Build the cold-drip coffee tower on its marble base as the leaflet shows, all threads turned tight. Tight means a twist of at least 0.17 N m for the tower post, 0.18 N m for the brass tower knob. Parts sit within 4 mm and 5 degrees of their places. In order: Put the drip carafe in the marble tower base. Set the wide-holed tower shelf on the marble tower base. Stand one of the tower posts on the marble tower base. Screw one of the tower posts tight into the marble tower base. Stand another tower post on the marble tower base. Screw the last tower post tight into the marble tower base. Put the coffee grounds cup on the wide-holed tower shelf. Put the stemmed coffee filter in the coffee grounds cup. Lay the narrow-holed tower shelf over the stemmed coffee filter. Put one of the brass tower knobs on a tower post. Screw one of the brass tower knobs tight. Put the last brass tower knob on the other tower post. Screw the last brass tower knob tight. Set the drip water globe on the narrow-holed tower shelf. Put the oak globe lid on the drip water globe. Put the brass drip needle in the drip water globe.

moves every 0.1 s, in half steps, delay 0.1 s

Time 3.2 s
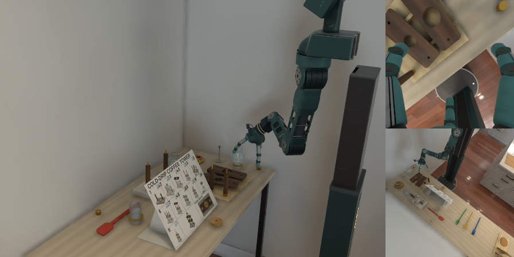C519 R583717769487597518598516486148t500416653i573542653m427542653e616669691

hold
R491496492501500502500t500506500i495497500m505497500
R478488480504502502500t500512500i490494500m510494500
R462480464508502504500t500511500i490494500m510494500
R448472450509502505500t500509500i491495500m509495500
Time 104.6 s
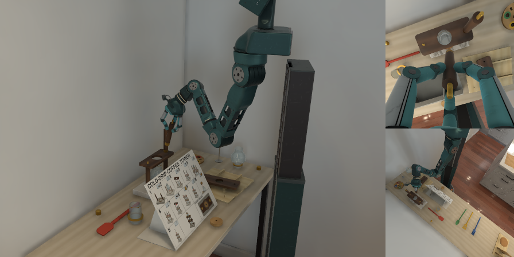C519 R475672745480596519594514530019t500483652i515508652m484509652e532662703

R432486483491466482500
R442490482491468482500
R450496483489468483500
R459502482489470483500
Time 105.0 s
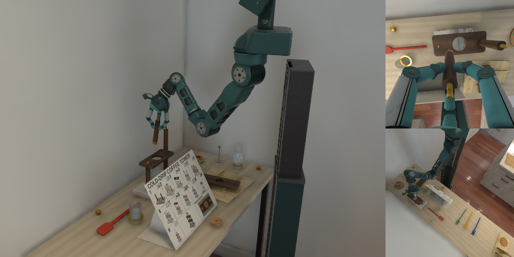C519 R461669742489599509586504551019t500483652i515508652m484509652e519652710

R466508485490474485500
R473516487492478486500
R484522491495484491500
R492524495496492495500
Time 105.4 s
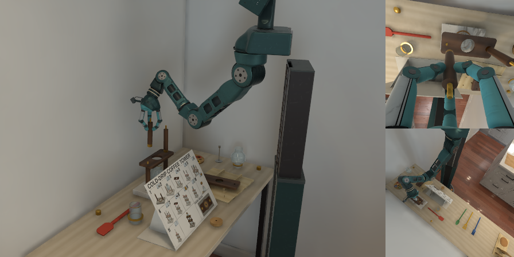C519 R454672738500600501575499566019t500483652i515508652m484509652e512646712

R497516499
R498506501
hold
hold
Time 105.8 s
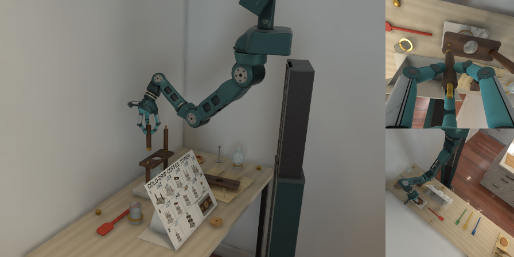C519 R454675738501600500574499567019t500483652i515508652m484509652e512646712

R502500499
hold
R500504500
R497520499
R496540500t500510496i487493493m513491492
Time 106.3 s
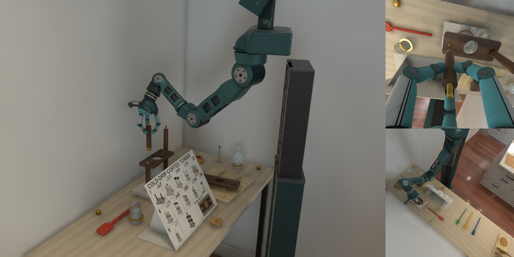C519 R453676738501600500574499567019t500483652i515508652m484509652e512647712

R494550500
R494550500500498500500
R496542500
R499532498500500500500
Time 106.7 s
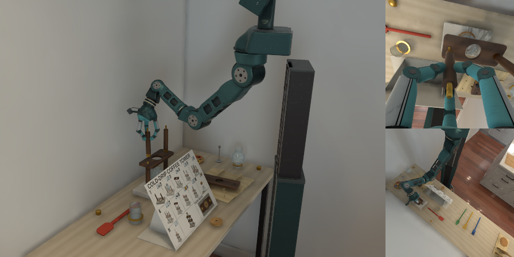C519 R452686738501600500574499568019t500483652i515508652m484509652e513649710

R500516500
R500506500
hold
hold
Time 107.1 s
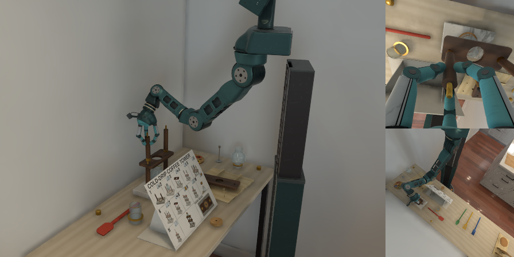C519 R452689738501600500574499567019t500483652i515508652m484509652e514649710

R502502499500500504500
R502504499500500506500
R503508501500500504500
R500510500
R500512500m513491493
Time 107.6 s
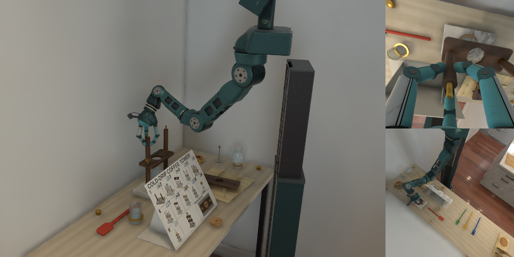C519 R452690738498600500574501567019t500483652i515508652m484509652e515650709

R500510500
R500506500
hold
Rm513491493
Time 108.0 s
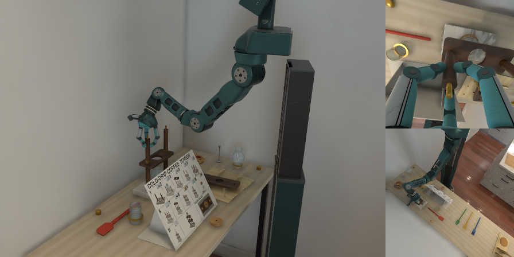C519 R452692738498600500574501568019t500483652i515508652m484509652e515651709

Rm513491493
R500502500500502500500t500513493i484491490m516489490
R500500500500514500500t500522487i473485481m527483481
R500500500501530497500t500528482i466481472m534479472
R500500500501552497500m534479472
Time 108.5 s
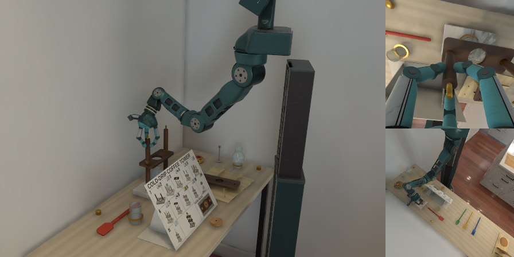C519 R452692738499600500578501563018t500484652i514508652m484509652e516652708

R502500499501570497500m534479472
R502498499500580500500m534479472
R502498499500580500500m534479472
R501500497500582500500
